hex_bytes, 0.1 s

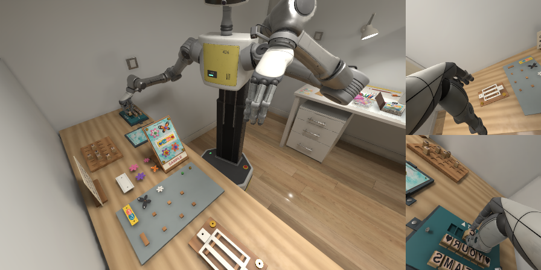R -591 649 1121, 0 100 1, -76 0 -65, 4, tips 16 37 134, 17 65 135, 7 48 68, -11 46 60. L 141 238 410, 0 100 0, 52 0 85, 104, tips 9 10 133, 25 -112 135, 7 -113 135, -11 -113 131. Base. Camera 712, -3 63 78, 100 4 0

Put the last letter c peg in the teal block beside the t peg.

7F880780D7EC8117F2FFF800800800800800800800800800800800800800800800800800800000800800800800800800800800800800800800800800800
